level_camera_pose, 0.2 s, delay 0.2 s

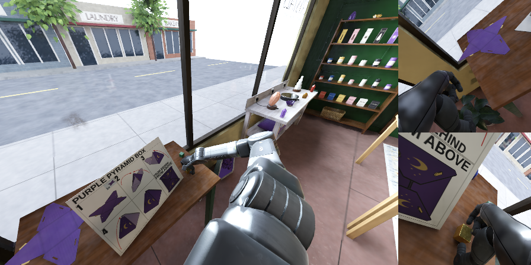R -73 687 559, 0 100 0, -71 0 70, 26, tips 16 18 106, 16 75 108, 7 43 74, -10 40 66, -21 39 60. L -524 582 -94, 0 100 0, 70 0 -71, 26, tips 17 -19 106, 16 -75 108, 6 -43 74, -10 -40 66, -21 -39 60. Base. Head -56 35. Camera 701, 0 57 82, 100 0 0
R482672390500600500429500570026t500500500i500500500m500500500r500500500l500500500 L369646227500600500570500429026t500500500i500500500m500500500r500500500l500500500 B500500500 E500500

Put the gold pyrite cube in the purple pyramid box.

R482672390500600500429500570011t501511500i501488500r500500501 L369646227500600500570500429010t501488500i501512500
